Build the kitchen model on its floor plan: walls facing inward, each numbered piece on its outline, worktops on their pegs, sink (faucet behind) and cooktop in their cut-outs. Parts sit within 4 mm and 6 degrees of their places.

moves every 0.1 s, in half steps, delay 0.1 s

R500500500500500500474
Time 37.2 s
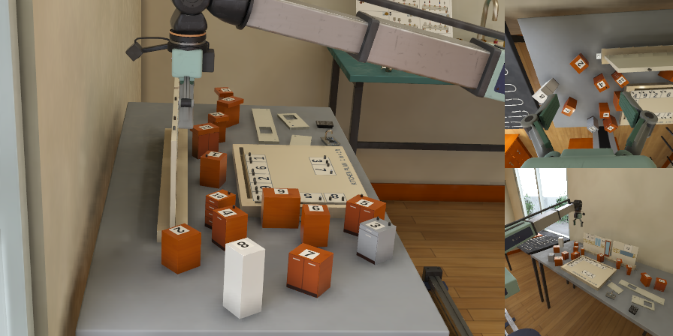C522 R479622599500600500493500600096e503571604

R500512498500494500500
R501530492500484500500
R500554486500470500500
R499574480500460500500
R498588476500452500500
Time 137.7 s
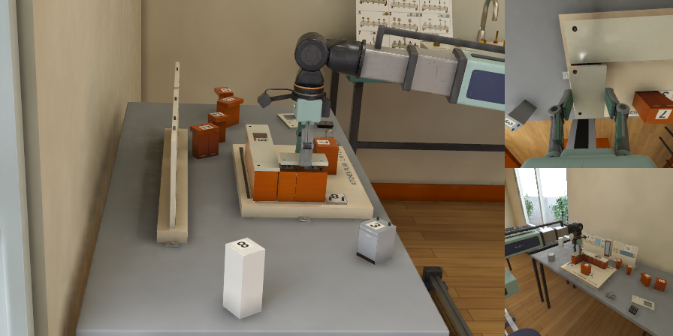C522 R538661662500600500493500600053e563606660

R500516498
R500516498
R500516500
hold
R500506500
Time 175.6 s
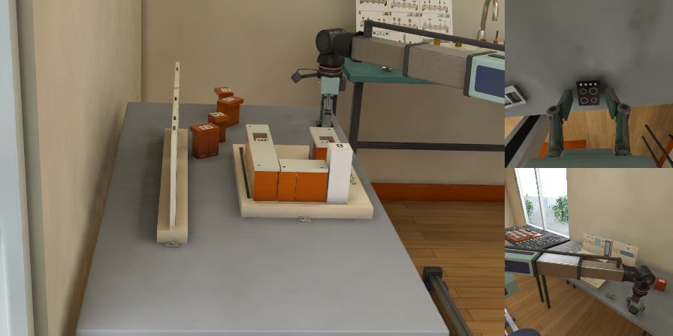C522 R564686805500600500499500600046e579628786

R500500500500500500463
hold
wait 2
R499474496500498500500
R499448490500494500500
R497432468500486500500
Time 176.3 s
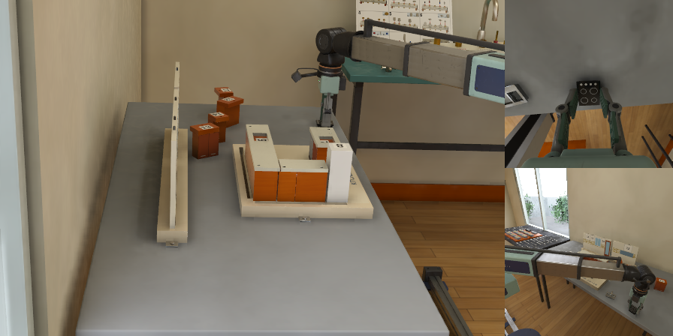C522 R563683805500600500498500600037e579625785

R496434444502474500500
R492446420502464502500
R490454402502454502500
R490460392503450504500
R490464390503448504500
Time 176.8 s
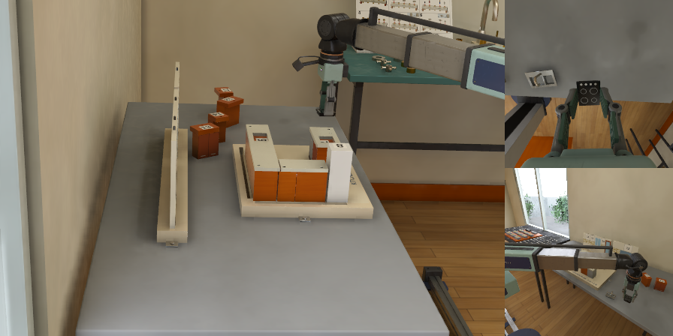C522 R562672790499600502475498597037e580616771

R489464388503448504500
R491464388501448504500
R489466388501448504500
R489464388501448504500
R489464388501448504500
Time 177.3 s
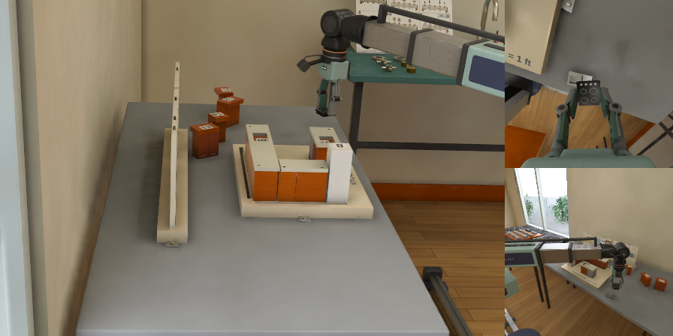C522 R560666770496600502445496584037e581611754

R491464386501448504500
R491466388501448504500
R491464386499448504500
R489466388499448504500
R489468388499448504500
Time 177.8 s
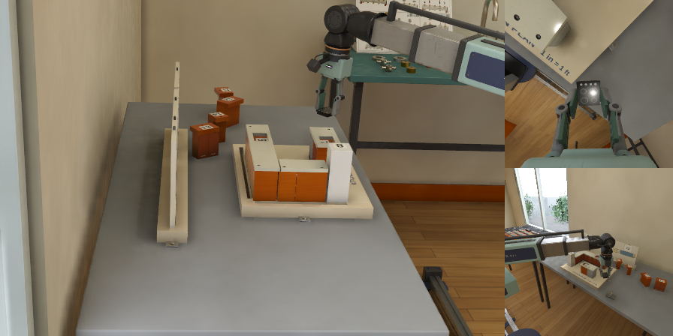C522 R559659748493600500420494559037e582605734

R489470388499448504500
R491474386499448504500
R491476386499448504500
R489478386499448504500
R489478388496448503500
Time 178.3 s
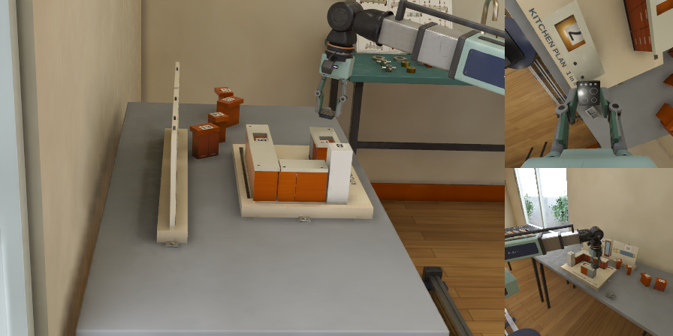C522 R557653726490599497404492528037e583601716

R490482392496450503500
R492494404496456503500
R494510420496462503500
R496530446498474502500
R497542468
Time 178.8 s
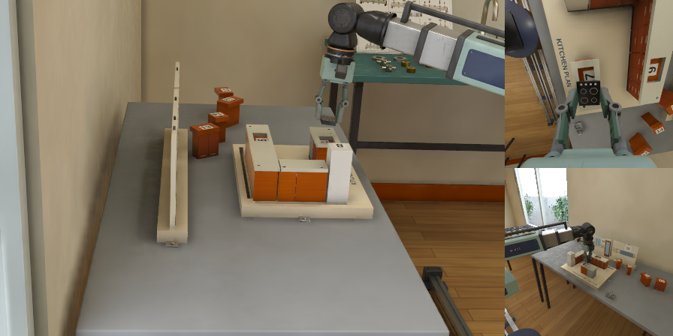C522 R555652707490599492401490497037e583599701

R498536484
hold
R500508498
hold
hold
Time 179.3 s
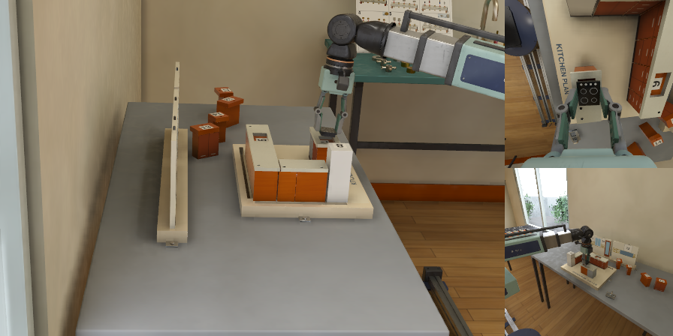C522 R555657704490599492401490493037e583604698

hold
R500508500
R500516502500498500500
R500520502
R502516502
R503510504
R505504505
